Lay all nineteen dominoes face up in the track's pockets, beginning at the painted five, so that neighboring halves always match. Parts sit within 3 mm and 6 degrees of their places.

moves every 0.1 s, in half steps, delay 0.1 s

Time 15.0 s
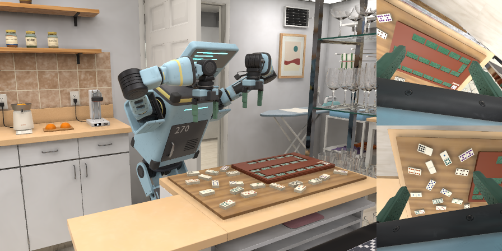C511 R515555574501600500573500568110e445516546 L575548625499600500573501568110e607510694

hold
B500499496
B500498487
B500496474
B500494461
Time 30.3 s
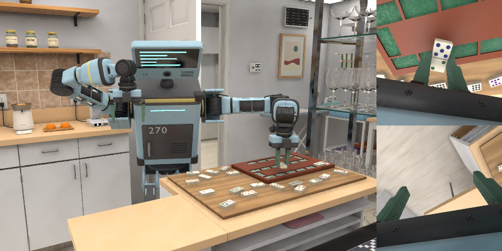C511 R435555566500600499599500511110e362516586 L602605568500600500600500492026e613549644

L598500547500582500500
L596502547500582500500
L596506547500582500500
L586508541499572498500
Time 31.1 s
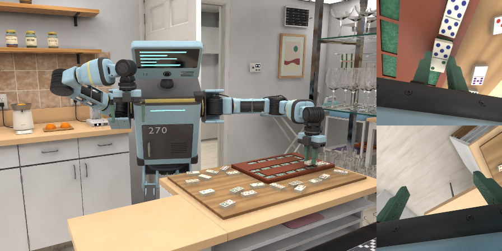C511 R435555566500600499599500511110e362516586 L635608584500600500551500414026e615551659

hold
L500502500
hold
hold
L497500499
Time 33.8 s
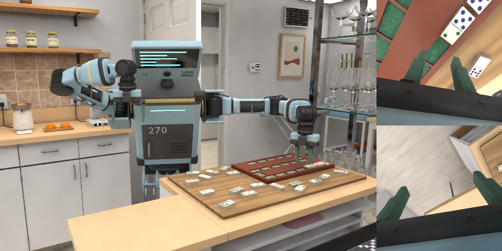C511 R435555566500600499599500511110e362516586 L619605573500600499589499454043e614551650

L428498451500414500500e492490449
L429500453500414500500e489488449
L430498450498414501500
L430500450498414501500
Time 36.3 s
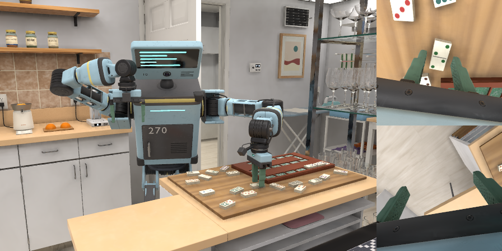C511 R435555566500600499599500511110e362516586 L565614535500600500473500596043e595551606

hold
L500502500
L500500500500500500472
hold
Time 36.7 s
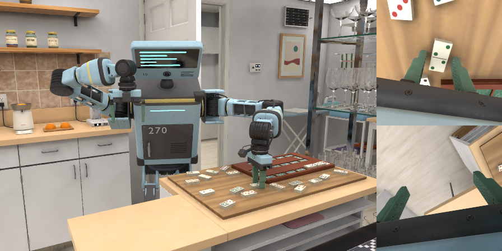C511 R435555566500600499599500511110e362516586 L565615536500600500473500596043e595551606

hold
hold
hold
hold
L500482500
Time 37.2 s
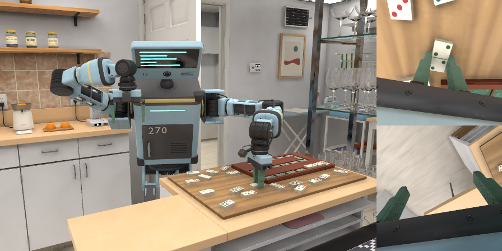C511 R435555566500600499599500511110e362516586 L565615536500600500473500596026e595551606

L503464501
L512458509
L529464523500496500500
L558472541500492500500
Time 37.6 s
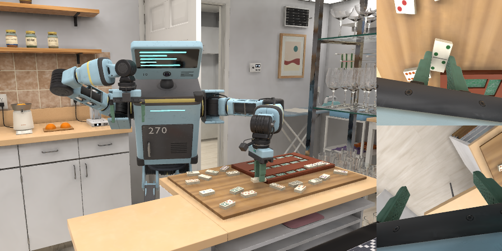C511 R435555566500600499599500511110e362516586 L568607538500600500472500596026e597548609

L583482561500490500500
L597492569500488500500e550494584
L601498572500488500500
L599500573500488500500
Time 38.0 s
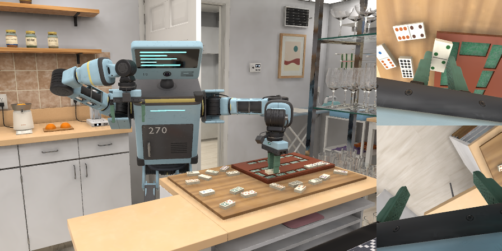C511 R435555566500600499599500511110e362516586 L588605552500600499464501593026e608548627

L599502573502488499500
L599502573502486499500
L598506571500488500500
L583510561500490500500
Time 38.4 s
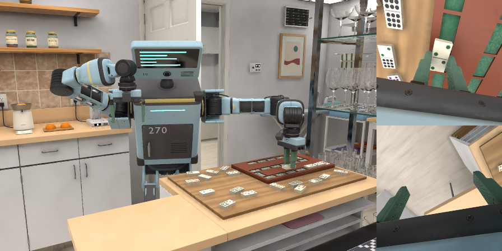C511 R435555566500600499599500511110e362516586 L609605568500600500455500589026e614550645

L567514549500492500500
L543512531500494500500
L522508515
L507504505
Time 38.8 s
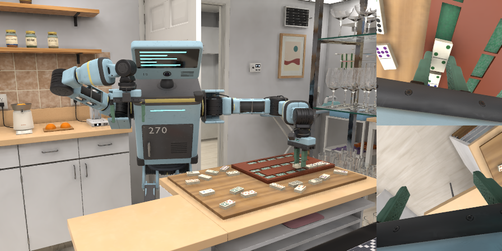C511 R435555566500600499599500511110e362516586 L620608575500600500451500587026e615551653

L503504501
hold
L500500500
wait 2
L507502505
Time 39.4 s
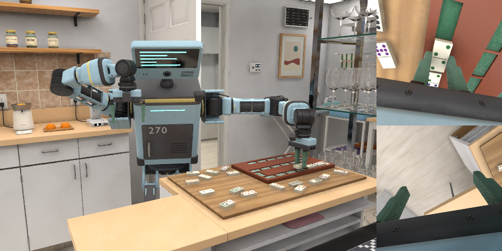C511 R435555566500600499599500511110e362516586 L620608575500600500451500587026e615551653

L514504508
L511508507
L504512502
L500512500
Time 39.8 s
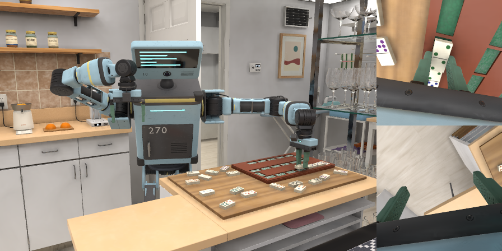C511 R435555566500600499599500511110e362516586 L622610577500600500451500587026e615552654

L499510498
L500508500
L500506500500500500510
hold
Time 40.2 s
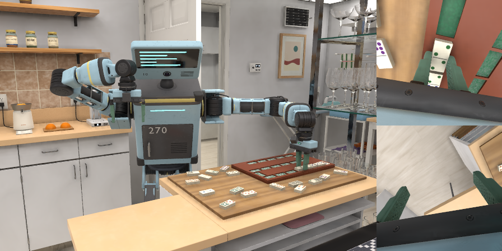C511 R435555566500600499599500511110e362516586 L622612577500600500451500587027e615552654

hold
hold
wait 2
L500488500
L499474498500500500507
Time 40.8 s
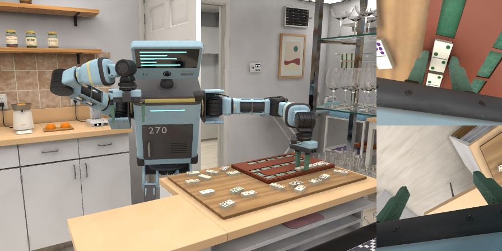C511 R435555566500600499599500511110e362516586 L622611577500600500451500587036e615552654

L500470488
L503476473500498500500
L507486448502496499500e493488444
L509492423500496500500
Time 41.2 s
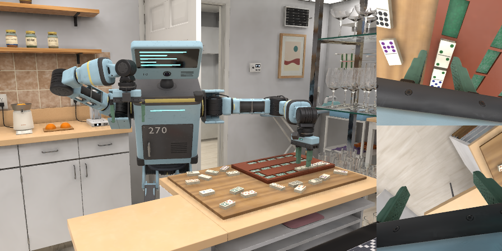C511 R435555566500600499599500511110e362516586 L623606571500600500450500586043e614550647

L510500409500494500500
L511512411500494500500
L508518422500496500500
L507522439500496500500
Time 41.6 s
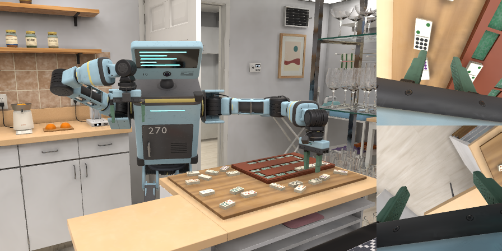C511 R435555566500600499599500511110e362516586 L625607552499600501447499585043e608550627

L505518460
L503514477
L502508492
L502506499
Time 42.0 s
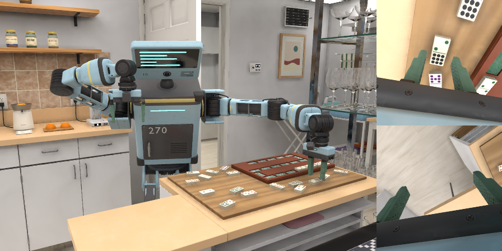C511 R435555566500600499599500511110e362516586 L626611546500600500446500584043e605551620

hold
hold
hold
L500512500
L498522501
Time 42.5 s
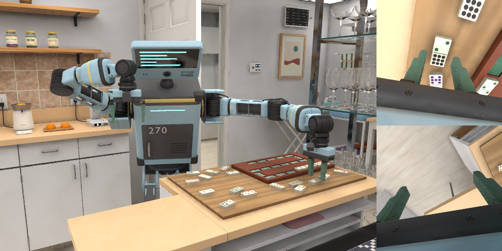C511 R435555566500600499599500511110e362516586 L626611546500600500446500584043e605552620

L498520501
L500512500
L500508500
hold
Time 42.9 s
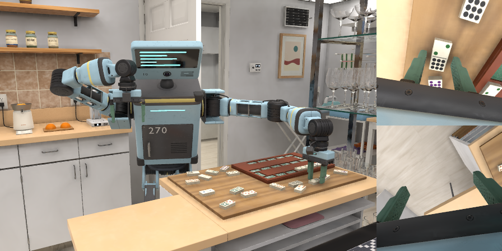C511 R435555566500600499599500511110e362516586 L626615546500600500446500584043e605553620

hold
L500498500500500500472
hold
L500500500
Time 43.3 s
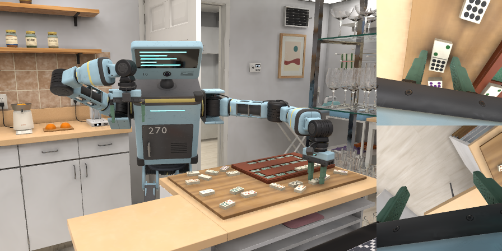C511 R435555566500600499599500511110e362516586 L625615546500600500446500584027e605553620

hold
hold
hold
L500482500e500486504
L500466500500502500500
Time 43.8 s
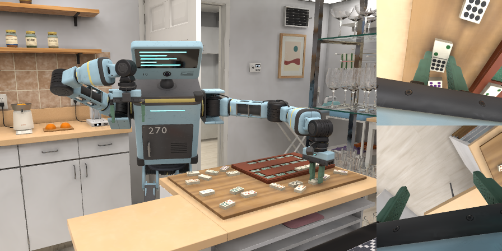C511 R435555566500600499599500511110e362516586 L626614546500600500446500584026e605552620

L498462504500512500500
L495472507500524500500
L493480511500546500500
L488488516500568500500
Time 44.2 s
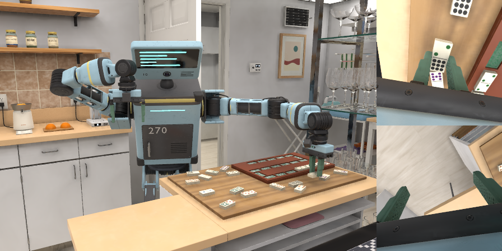C511 R435555566500600499599500511110e362516586 L624607548500600500464500593026e606550623

L486492520500580500500
L485494522500584500500e512494530
L485494522500584500500e511492528
L484494521500584500500
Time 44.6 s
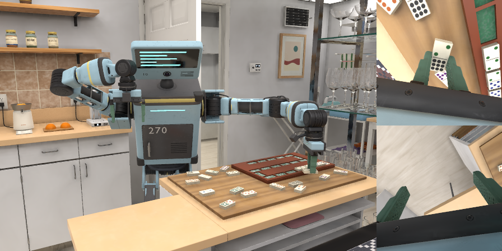C511 R435555566500600499599500511110e362516586 L621605552501600499525500597026e609549629

L485498522501584502500
L485500522501584502500
L485498522500584500500
L484498521500584500500
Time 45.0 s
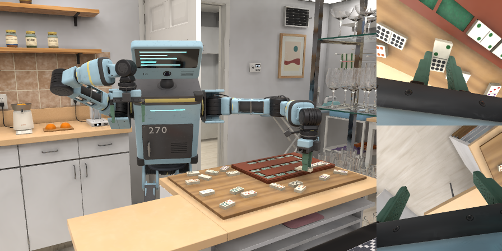C511 R435555566500600499599500511110e362516586 L618605557500600499577500564026e611550634

L484500521500584500500e507496521
L485504522500586500500
L484502521500586500500
L485502522502584499500
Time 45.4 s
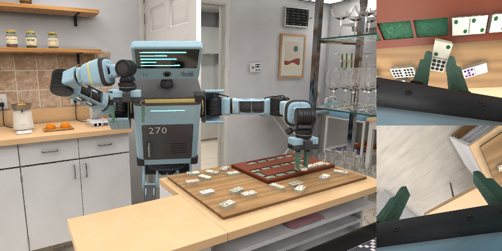C511 R435555566500600499599500511110e362516586 L615605561500600499600500504026e612550639

L484504521502584499500
L484506521500584500500
L485506522500584500500
L487506521500582500500
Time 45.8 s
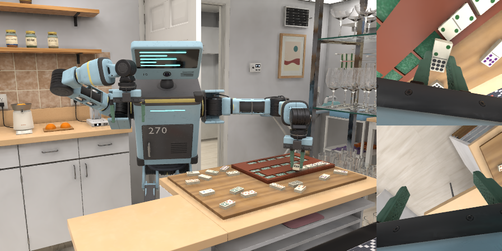C511 R435555566500600499599500511110e362516586 L611606566500600499583499444026e613551644

L488506519500570500500e504498519
L489506513500556500500e502494512
L493504508500538500500
L496504505500520500500
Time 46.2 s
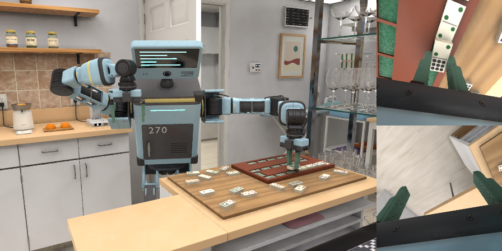C511 R435555566500600499599500511110e362516586 L609608569500600499552499415026e614550647

L498502501500508500500
L500502500
hold
hold
hold
